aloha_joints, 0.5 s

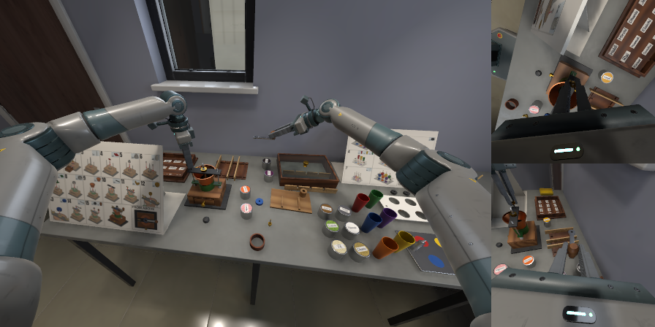R joints 84 26 -75 60 -66 54 -44, 854 -51 270, 32 75 -57, 92 -39 0, 27. L joints 94 44 -89 87 92 -94 167, 673 306 203, 0 0 -100, 83 56 0, 13. Torso joints 702. Base. Camera 143 9 640, 78 8 -62, 10 -100 0
[1.636, 0.765, -1.546, 1.522, 1.609, -1.640, 2.921, 0.10, 1.462, 0.456, -1.307, 1.052, -1.152, 0.937, -0.775, 0.21, 0.702, 0.000, 0.000, 0.000]

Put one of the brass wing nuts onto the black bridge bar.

[1.610, 0.769, -1.551, 1.527, 1.592, -1.617, 2.921, 0.00, 1.462, 0.457, -1.306, 1.053, -1.151, 0.936, -0.775, 0.00, 0.702, 0.000, 0.000, 0.000]
